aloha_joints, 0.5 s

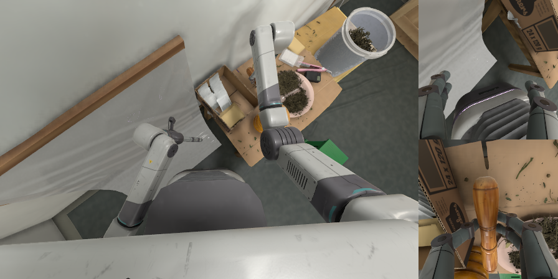R joints 57 -2 -4 69 0 -102 62, 709 -285 383, -12 0 -99, 53 -85 -6, 23, tips 0 -21 145, 12 19 146, -12 19 146. L joints 2 10 -29 128 11 -83 108, 420 87 385, 9 -37 -93, -20 -92 35, 126, tips 0 75 145, 12 -74 147, -12 -74 147. Torso joints 6. Camera 334 -4 1054, 11 -3 -99, -5 -100 3
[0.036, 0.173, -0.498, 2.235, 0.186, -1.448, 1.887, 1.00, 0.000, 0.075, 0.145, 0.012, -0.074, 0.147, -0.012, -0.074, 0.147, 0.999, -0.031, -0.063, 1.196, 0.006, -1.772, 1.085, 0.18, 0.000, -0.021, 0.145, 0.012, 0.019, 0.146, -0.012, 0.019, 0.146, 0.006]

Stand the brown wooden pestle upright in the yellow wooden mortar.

[0.036, 0.173, -0.498, 2.235, 0.186, -1.448, 1.887, 1.00, 0.000, 0.075, 0.145, 0.012, -0.074, 0.147, -0.012, -0.074, 0.147, 0.964, -0.080, 0.065, 1.547, 0.041, -1.910, 1.105, 0.07, 0.000, 0.001, 0.136, 0.012, 0.002, 0.140, -0.012, 0.002, 0.140, 0.005]
